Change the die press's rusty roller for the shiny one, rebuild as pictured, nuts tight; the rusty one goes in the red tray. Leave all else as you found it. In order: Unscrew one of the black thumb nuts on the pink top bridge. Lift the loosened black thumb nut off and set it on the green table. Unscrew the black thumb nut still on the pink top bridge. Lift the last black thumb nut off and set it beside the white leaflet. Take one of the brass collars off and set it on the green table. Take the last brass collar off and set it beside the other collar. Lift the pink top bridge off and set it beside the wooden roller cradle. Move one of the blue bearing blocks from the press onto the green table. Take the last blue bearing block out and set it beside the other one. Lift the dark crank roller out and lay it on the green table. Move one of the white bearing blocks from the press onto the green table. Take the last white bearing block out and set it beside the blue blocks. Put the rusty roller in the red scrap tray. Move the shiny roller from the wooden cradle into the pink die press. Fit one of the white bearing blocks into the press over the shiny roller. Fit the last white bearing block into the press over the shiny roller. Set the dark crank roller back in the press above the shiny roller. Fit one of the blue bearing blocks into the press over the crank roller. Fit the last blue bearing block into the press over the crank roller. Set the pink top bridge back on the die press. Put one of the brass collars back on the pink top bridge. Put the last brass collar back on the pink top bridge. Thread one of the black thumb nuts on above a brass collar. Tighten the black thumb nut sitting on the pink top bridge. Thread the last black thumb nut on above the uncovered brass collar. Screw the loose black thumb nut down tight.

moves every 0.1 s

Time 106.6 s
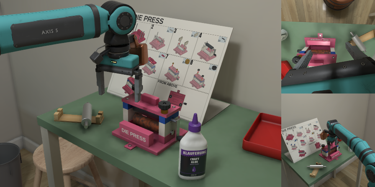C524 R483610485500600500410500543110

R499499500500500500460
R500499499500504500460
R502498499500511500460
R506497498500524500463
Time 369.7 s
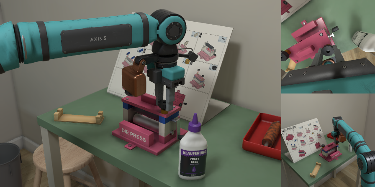C524 R516614477500600500558500419038

hold
hold
R499499500500487500500
R499499500500465500500
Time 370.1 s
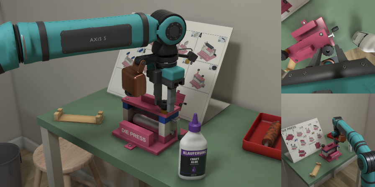C524 R516614477500600500561500420044

R499499500500444500500
R499498499500431500500
R498498499500426500500
R498498499500425500500
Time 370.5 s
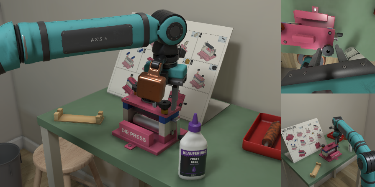C524 R516614477499600500597501474044

R498499500500424500500
R499499500500424499500
R499499500500424499500
R499498499500424499500
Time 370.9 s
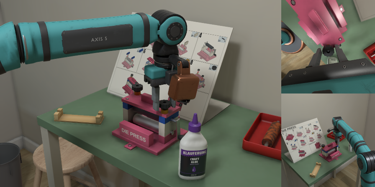C524 R516615477499600500584501555044

R499498499500424500500
R499498499500424500500
R499499500500424500500
R498498500500424500500
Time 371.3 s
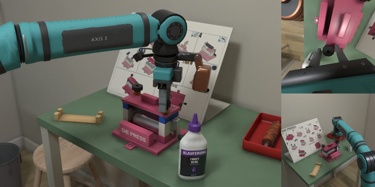C524 R516614477499600499516501599044

R498498500501424500500
R498498499501424500500
R499499499501425500500
R499499499500425500500
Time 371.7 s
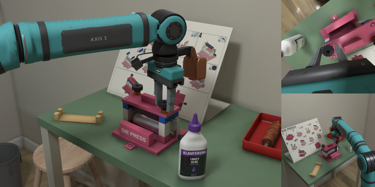C524 R516614477500600500437500578044

R499499500500424500500
R499498500500424500500
R499498500500424500500
R499498499501424500500
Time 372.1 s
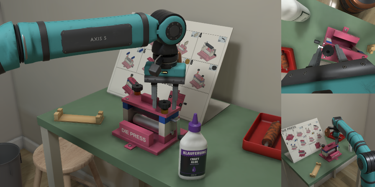C524 R516614477500600500400500506044

R498499499500424500500
R498499499500424500500
R498499500500424500500
R499498500500424500500
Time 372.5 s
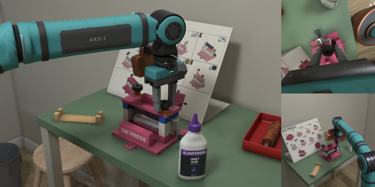C524 R516614477501600500429501430044

R499499500500424500500
R499499500500425500500
R499499500500437500500
R499498499499459500500
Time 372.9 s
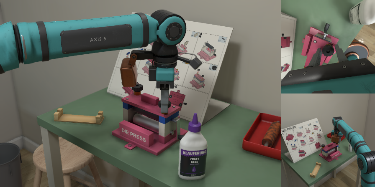C524 R516615477500600501502501400044

hold
hold
R498498500500499500482
hold
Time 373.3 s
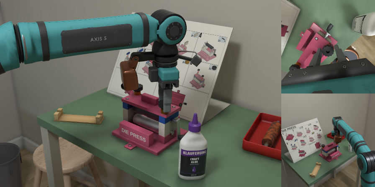C524 R516614477500600500520500402035

hold
hold
R498499499500512500500
R498499499500534500490
R499499499500556500500
